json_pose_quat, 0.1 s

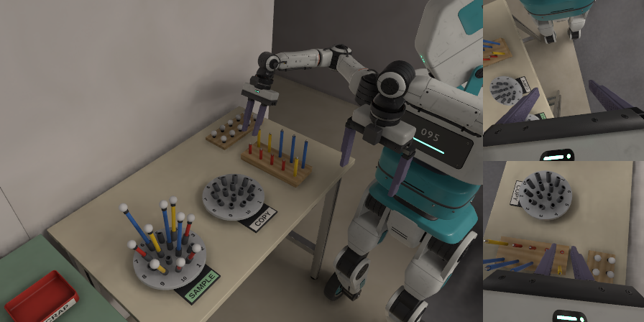R 265 -573 142, 39 8 -92, 19 -98 0, 38. L 371 -29 357, 0 0 -100, 0 100 0, 128. Base. Camera 1049 285 988, -50 -57 -65, -75 66 0
{"right": {"position": [0.265, -0.573, 0.142], "rotation": [0.019, -0.974, -0.092, -0.204], "gripper": 0.038}, "left": {"position": [0.371, -0.029, 0.357], "rotation": [0.000, 0.000, 1.000, 0.000], "gripper": 0.128}, "base": [0.000, 0.000, 0.000]}

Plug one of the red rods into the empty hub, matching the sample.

{"right": {"position": [0.264, -0.573, 0.141], "rotation": [0.018, -0.974, -0.091, -0.205], "gripper": 0.026}, "left": {"position": [0.372, -0.029, 0.356]}}
